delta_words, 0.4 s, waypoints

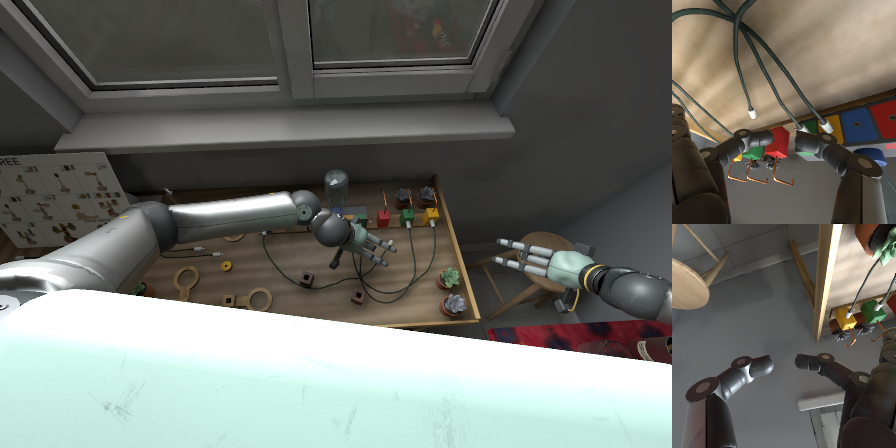R 503 619 252, -4 77 63, -99 -13 9, 21, tips 0 -20 129, 23 102 129, 0 19 130, -23 102 129. L 71 710 340, 35 88 32, -80 10 60, 22, tips 0 21 129, 23 -103 129, 0 -19 131, -23 -103 129. Base. Camera 1555, 0 88 48, 100 0 0

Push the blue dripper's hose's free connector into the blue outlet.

R right 0t500500500i500500500m500500500r500501500 L right 98 down 34 away 17 tipnear 1 cw 11 tipleft 1 close 1t500500500i500500500m500500500r500500500 B500500500
